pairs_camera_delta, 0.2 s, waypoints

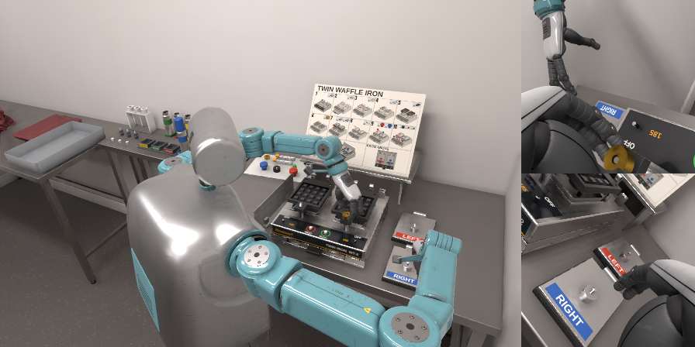R 425 270 991, 9 84 54, 29 -54 79, 96, tips 15 -24 117, 21 117 118, 4 117 118. L 277 129 1167, 9 84 54, -57 -40 72, 18, tips 15 -29 124, 24 -63 125, 7 -62 125. Base. Camera 909, -9 -84 -54

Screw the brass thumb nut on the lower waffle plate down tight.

R: position x=-1 y=+0 z=+0 thumb thumb_x=-1 thumb_y=+1 thumb_z=+0 index index_x=+0 index_y=-1 index_z=+1 middle middle_x=+0 middle_y=+0 middle_z=+1 | L: position x=-2 y=+0 z=-2 rotation rx=+1.0 ry=+7.8 rz=+5.3 grip=-14 thumb thumb_x=+4 thumb_y=-32 thumb_z=-13 index index_x=-3 index_y=+14 index_z=-5 middle middle_x=-2 middle_y=+13 middle_z=-6 | base forward=+0 left=+0 turn_left=+0.0
